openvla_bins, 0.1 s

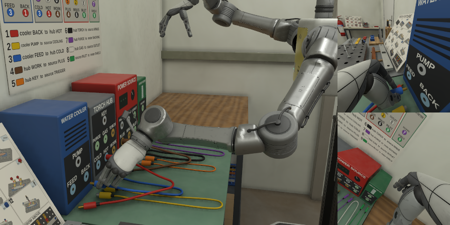R 32 -340 1432, 0 96 27, -97 -6 21, 104, tips 9 -10 133, 25 112 135, 7 113 135, -11 113 131. L -188 198 931, -57 74 37, 23 -29 93, 4, tips 16 -36 134, 17 -64 135, 7 -49 67, -11 -47 59. Base. Camera 507, 0 -96 -27

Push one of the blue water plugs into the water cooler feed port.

128 128 128 128 128 128 255 128 128 128 128 128 128 128 128 128 128 128 128 121 131 122 128 128 128 0 128 125 126 129 131 126 128 128 128 128 128 129 128 128 128
